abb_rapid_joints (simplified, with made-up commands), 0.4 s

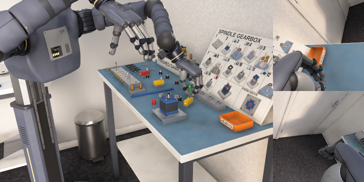R joints 99 43 -67 103 -109 97 -126, 559 -183 384, 0 0 -100, 100 0 0, 96, tips 15 -12 123, 21 106 124, 4 106 125, -13 107 122, -28 104 102. L joints 99 42 -112 103 56 -62 78, 597 185 134, -1 1 -100, -100 -8 1, 6, tips 15 -36 124, 24 -59 125, 6 -57 125, -10 -43 56, -22 -41 51. Torso joints 745. Base. Camera 939 -806 575, -47 80 -38, 87 49 -5
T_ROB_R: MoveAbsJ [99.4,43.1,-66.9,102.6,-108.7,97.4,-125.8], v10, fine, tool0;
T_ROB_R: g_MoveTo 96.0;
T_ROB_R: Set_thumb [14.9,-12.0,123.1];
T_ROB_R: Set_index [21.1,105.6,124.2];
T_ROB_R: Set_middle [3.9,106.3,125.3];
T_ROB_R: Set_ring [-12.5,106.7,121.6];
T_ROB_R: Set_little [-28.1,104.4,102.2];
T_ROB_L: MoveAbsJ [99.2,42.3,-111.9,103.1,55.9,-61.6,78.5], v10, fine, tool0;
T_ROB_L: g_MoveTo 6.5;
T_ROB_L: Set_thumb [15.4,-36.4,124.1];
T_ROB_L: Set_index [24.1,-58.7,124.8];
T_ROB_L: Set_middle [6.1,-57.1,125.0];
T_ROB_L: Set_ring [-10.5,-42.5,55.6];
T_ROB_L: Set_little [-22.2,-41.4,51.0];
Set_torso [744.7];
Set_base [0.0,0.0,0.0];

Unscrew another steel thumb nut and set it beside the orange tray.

T_ROB_R: MoveAbsJ [99.7,43.0,-66.8,102.2,-108.4,97.6,-126.0], v10, fine, tool0;
T_ROB_L: MoveAbsJ [97.9,43.4,-114.7,88.2,80.7,-36.6,25.8], v150, fine, tool0;
T_ROB_L: g_MoveTo 0.0;
T_ROB_L: Set_thumb [16.1,-47.5,120.7];
T_ROB_L: Set_index [22.9,-54.3,123.7];
T_ROB_L: Set_middle [5.9,-52.3,123.0];
T_ROB_L: Set_ring [-10.7,-42.8,55.3];
T_ROB_L: Set_little [-21.6,-41.4,51.3];
Set_torso [741.4];
Set_base [0.0,-0.1,0.0];
